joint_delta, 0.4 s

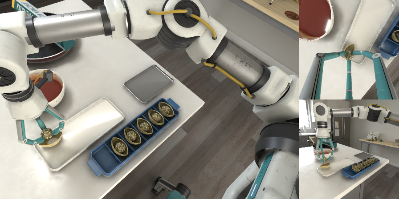R joints 115 -9 -111 54 -60 84 68, 568 202 78, 0 0 -100, -98 20 0, 27, tips 0 -19 199, 17 10 199, -18 10 199. Torso joints 299. Base. Camera 235 261 656, 27 -51 -81, -77 -62 14

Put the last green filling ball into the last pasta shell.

R500503500503499499500485t500503499i496497499m505497498 B500500500
